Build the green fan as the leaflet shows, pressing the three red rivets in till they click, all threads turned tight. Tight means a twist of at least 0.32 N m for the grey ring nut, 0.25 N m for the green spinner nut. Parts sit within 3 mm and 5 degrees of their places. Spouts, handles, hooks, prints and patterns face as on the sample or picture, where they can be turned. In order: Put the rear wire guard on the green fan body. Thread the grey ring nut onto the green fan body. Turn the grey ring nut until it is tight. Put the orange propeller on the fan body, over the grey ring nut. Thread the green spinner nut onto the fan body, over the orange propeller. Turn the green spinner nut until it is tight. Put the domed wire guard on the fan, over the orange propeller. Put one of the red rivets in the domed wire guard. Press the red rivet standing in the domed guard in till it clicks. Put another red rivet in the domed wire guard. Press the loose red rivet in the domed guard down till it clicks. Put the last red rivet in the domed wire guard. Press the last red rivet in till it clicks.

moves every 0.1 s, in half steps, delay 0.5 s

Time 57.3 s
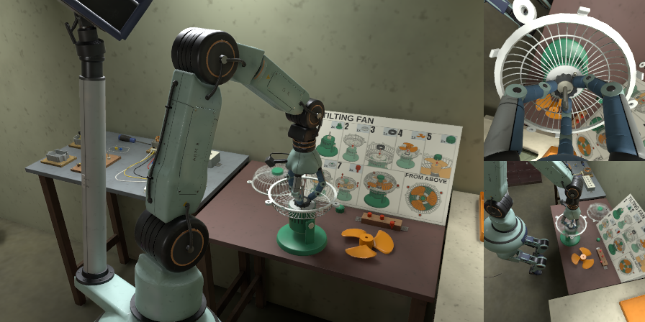C526 R536662514499600500547501588030t500479643i524509645m483514644e481550466

R496518498499556502500
R496518500499536502500
Rt500517492i470488484m522482485
hold
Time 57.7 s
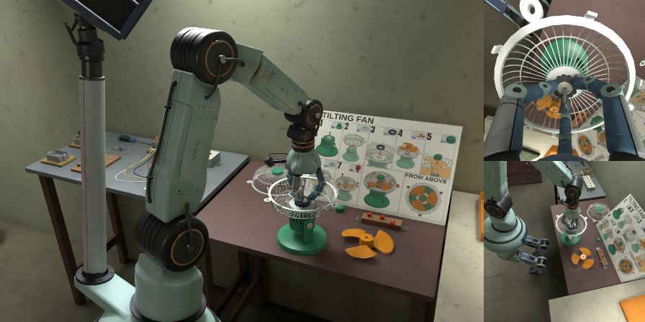C526 R535662514499600500548501588030t500479643i522510645m481513645e481549466

hold
hold
R496520500
R496522500499508502500
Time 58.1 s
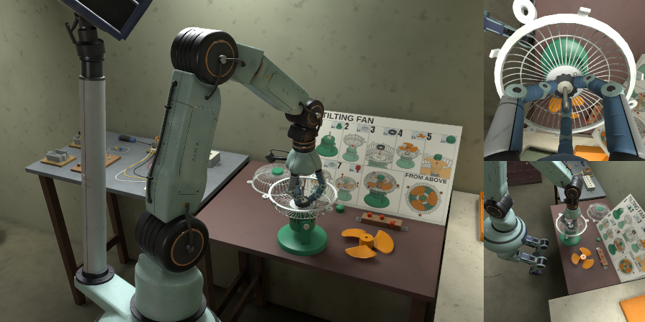C526 R536662514499600500570501571030t500479643i525509645m483515644e481549466

R496522498499538502500
R498522499501566503500
R497524501501552503500
R496522503
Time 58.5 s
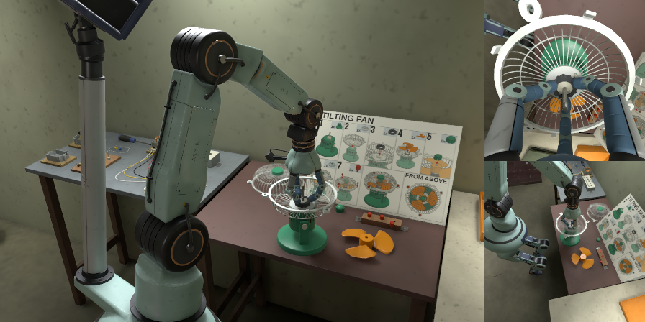C526 R535662514499600500572501569030t500479643i523510645m481513645e481549466

R496522503497508501500
hold
hold
hold
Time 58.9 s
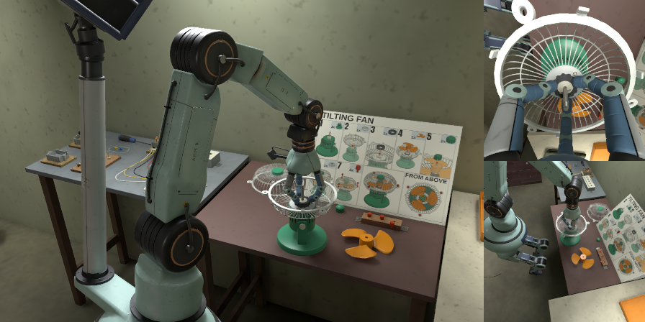C526 R535662514499600500587501549031t500479643i525508645m484515644e481549466

hold
R498524499499546502500t500517492i472488485
R498524499499584502500
R497524501499562502500
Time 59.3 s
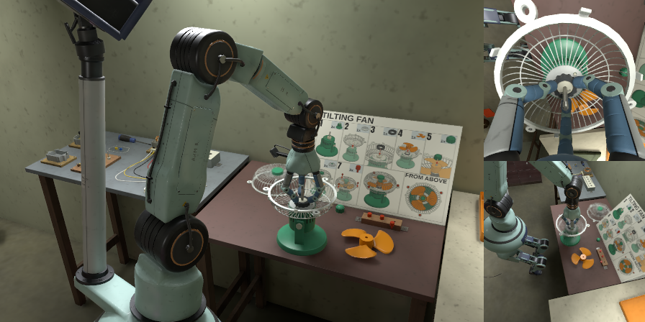C526 R535662514499600500591501541030t500479644i524509645m482514644e481549466

R498524504499526502500
hold
hold
hold
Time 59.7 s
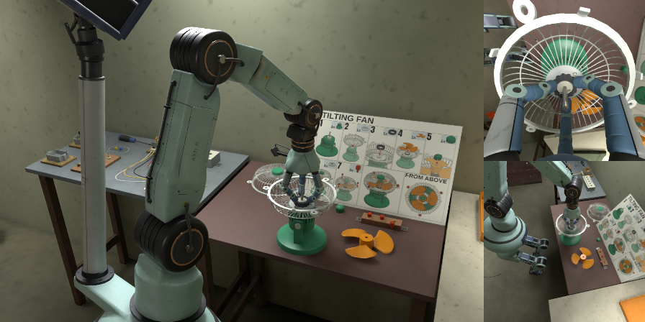C526 R535662514499600500596501528031t500479644i526508645m484515644e481549466

hold
R499524502497536501500
R497524501497564501500
R498524504499548502500
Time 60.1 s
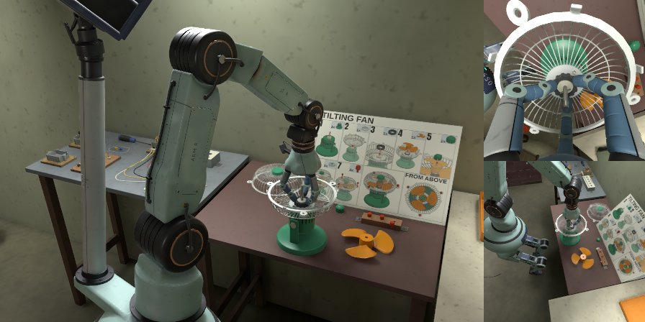C526 R535662513499600501600501502031t500478644i526508645m484515644e481549466

hold
hold
hold
hold
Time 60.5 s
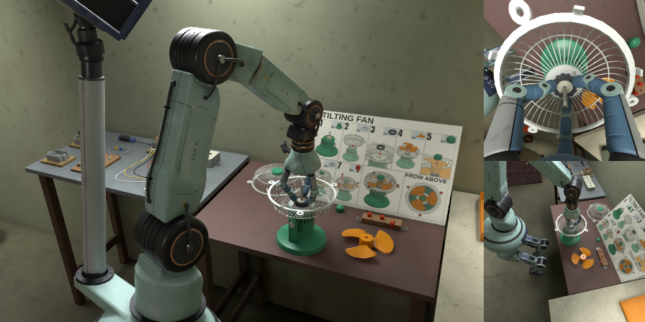C526 R535662513499600500600501491031t500478644i526507645m484514644e481549466

R501524503499528502500
R499524502499548502500
R499524502499536502500
R501524503497516501500
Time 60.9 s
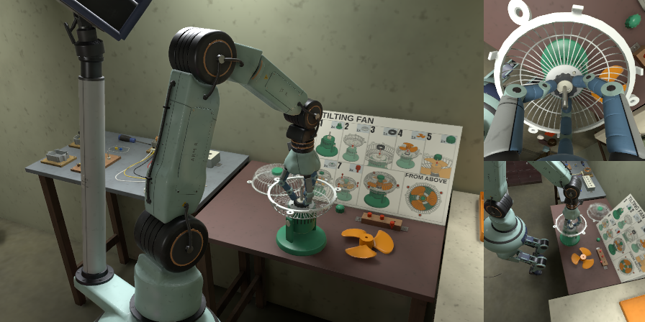C526 R535662513499600500596501472031t500478644i525508644m483514644e481549466

hold
hold
hold
hold
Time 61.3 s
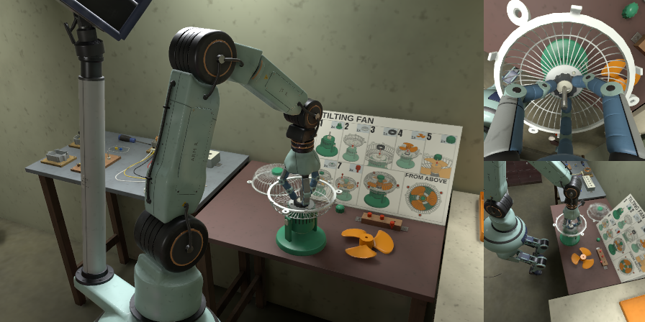C526 R534662513498600500590501456031t500478644i525507644m483514644e481549466

R500526500
R500528500499508502500
R498528499499538502500
R498528499499566502500
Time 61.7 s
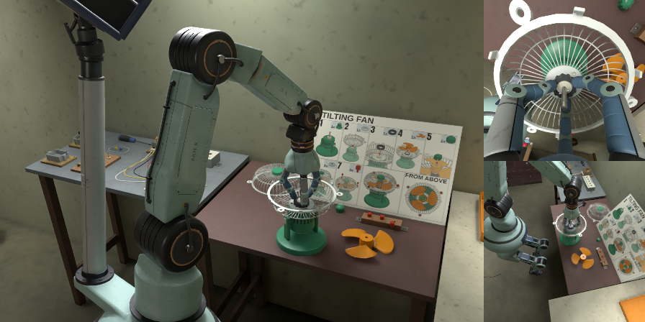C526 R534662514499600500587501450030t500478644i524508644m482513644e481549466

R499528502497550501500
R501528503497522501500
hold
hold
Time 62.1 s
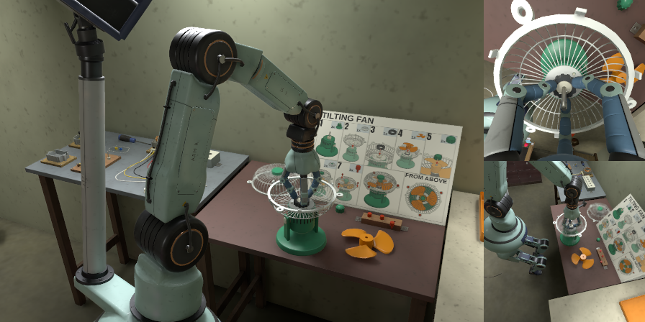C526 R535662514498600500586501448030t500478644i523508644m482513644e481549466

Rt500518491i470490484
R500528500
hold
R498530499t500519491i470490484m524482484
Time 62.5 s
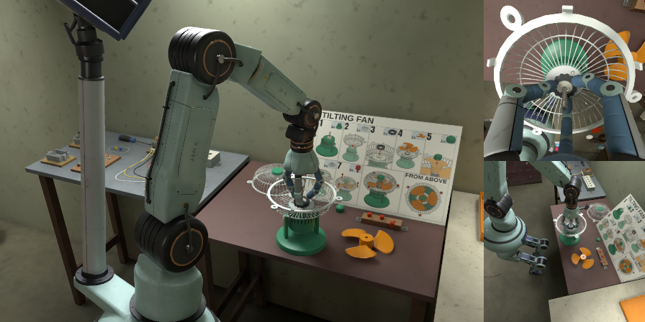C526 R534662513499600500566501425031t500478644i525506644m483516644e481549466

R496532498499512502500t500520490i469489483m525481483
R496532498499548502500
R496532498496568503500t500521490i468489482m525481483
R500532500496546503500m524479483
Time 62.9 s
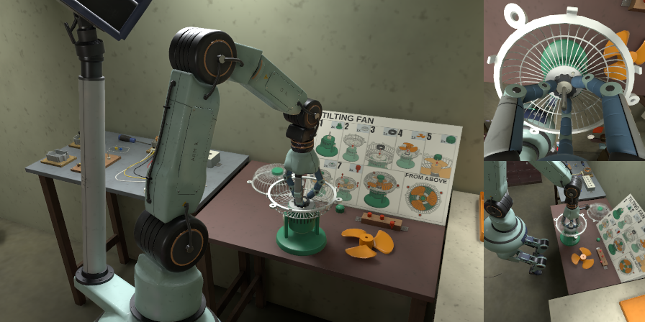C526 R535662514499600500565501424031t500478644i524507644m482515644e481549466

hold
hold
R500532500498504504500
hold
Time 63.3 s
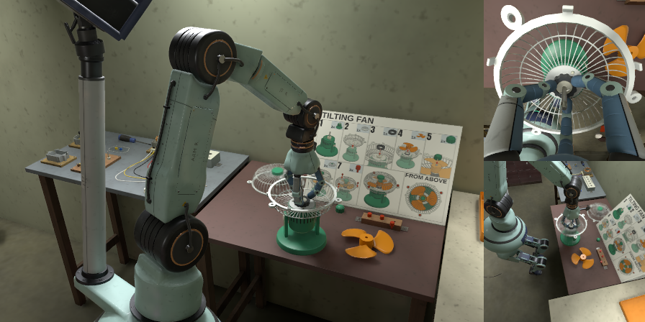C526 R534662514499600501552501415031t500478644i526506644m484516644e481549466

hold
hold
R499532497
hold
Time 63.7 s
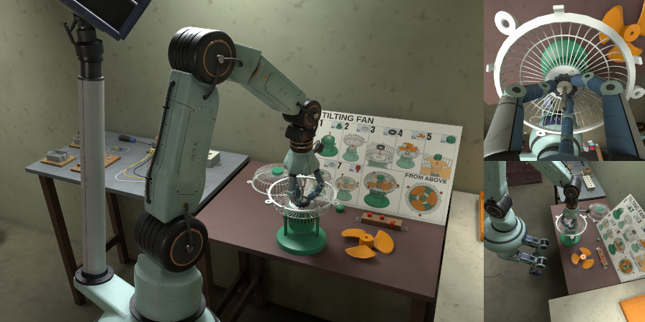C526 R534662514499600500535501406031t500478644i526505644m485517644e481549466

hold
hold
hold
hold
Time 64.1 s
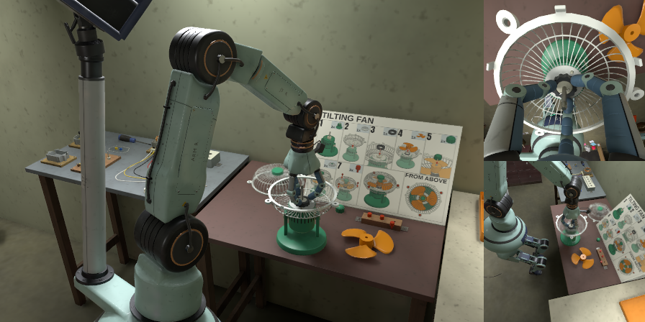C526 R534662514499600501534501406031t500478644i526505644m484516644e481549466

hold
hold
hold
hold
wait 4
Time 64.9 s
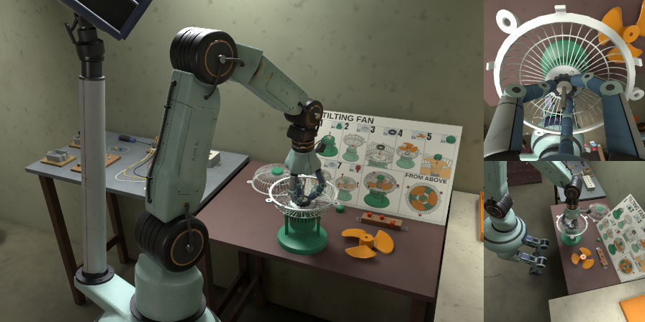C526 R535662515499600501534502406031t500478644i526505644m484516644e481549466

hold
hold
hold
hold
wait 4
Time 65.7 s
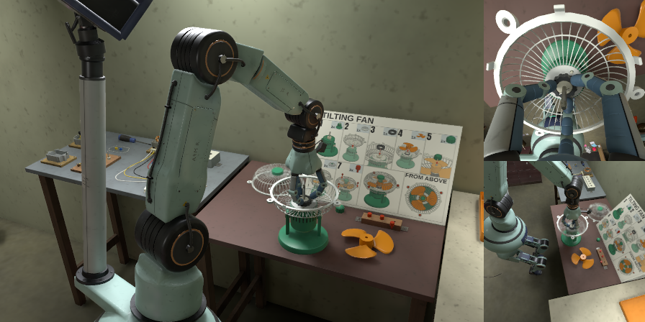C526 R536662515499600502533502406031t500478644i526505644m485516644e481549466

hold
hold
hold
hold
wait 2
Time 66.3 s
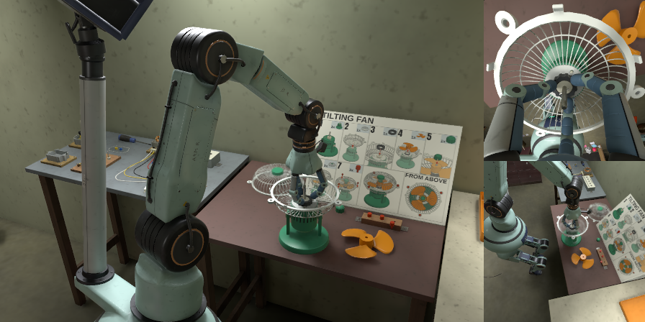C526 R536662515500600502533502406032t500478644i526504644m485517643e481549466

Rt500520490m522479484
hold
hold
hold
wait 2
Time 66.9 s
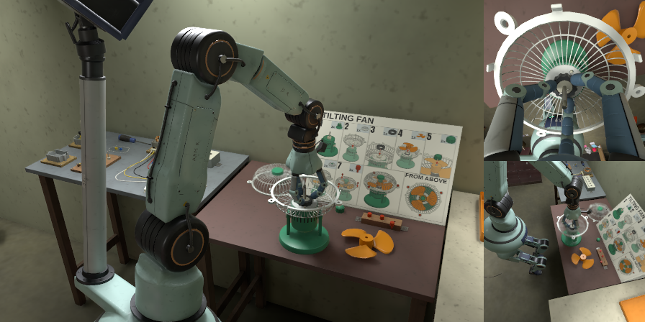C526 R536662515500600502533502406032t500478644i527504644m486517643e481549466

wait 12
R487516496496492505500t500519491i468491483m521481485
R487504496494484504500t500507497i479497492m509488494
R490502497496478503500t500493502i497506500m493498501
R496502500498478504500t500486503i506511502m485502503
R497502501499486502500t500484503i508512502m484505502
R499504502499488502500i510511502m487503502
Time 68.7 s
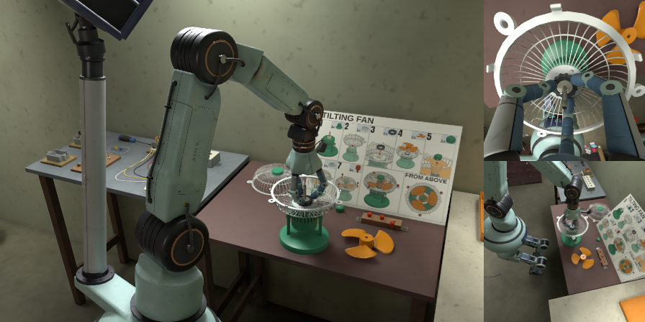C526 R536662515500600502533502406032t500478644i527504644m486517643e481549466

R500504500500460500500t500497500i504507501m495501500
R500504500500426500500i500502500m499499500
R500504500500408500500i498500500
R500504500500404500500t500501500
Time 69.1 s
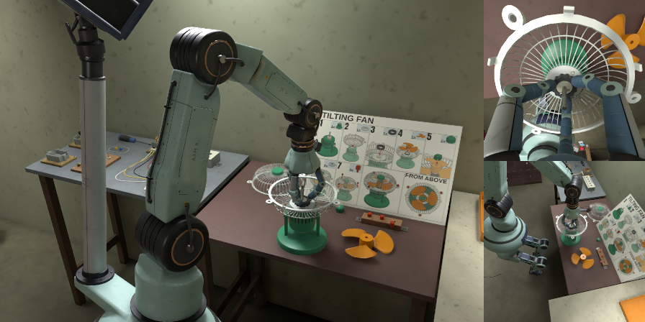C526 R535662514498600500546501411036t500473645i525508645m480515645e481549466

R500504500500404500500
R500504500501406498500
R502504501501406498500
R500502500500406500500
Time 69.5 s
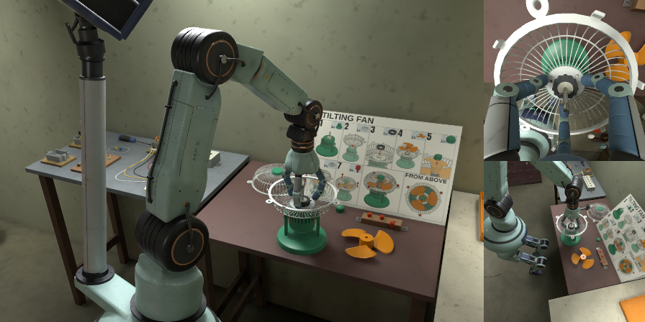C526 R534663515498600500571501430058t500463646i533519647m469518646e481550467

R500500500500406500500
R500500500500412500500
R500500500500444500500
hold
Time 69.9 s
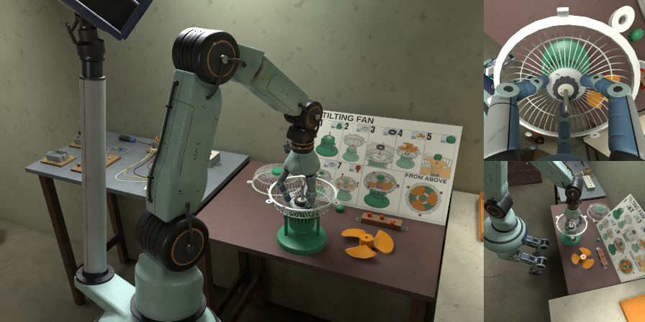C526 R535664515498600500600502495056t500464646i531518646m469518646e482550467

R500500500500498500500
hold
Rt500506500i495497500m505497500
R502500501t500512500i490494500m510494500
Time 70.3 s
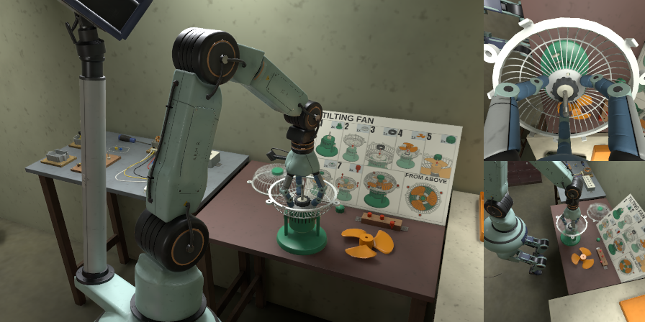C526 R535664515498600500579502561056t500464646i531518646m469518646e482550467

Rt500508500i493496500m507496500
Rt500508497i489493496m511494496
Rt500518492i477486488m524486488
Rt500528485i465480476m535480476
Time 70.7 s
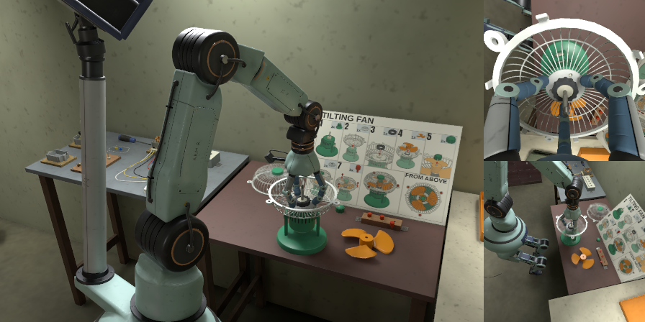C526 R535664515498600500574502567056t500464646i531518646m469518646e482550467

R500500500t500530484i464479474m537479474
Rt500530483i464479473m537479473
Rt500529484i464479474
R500504500
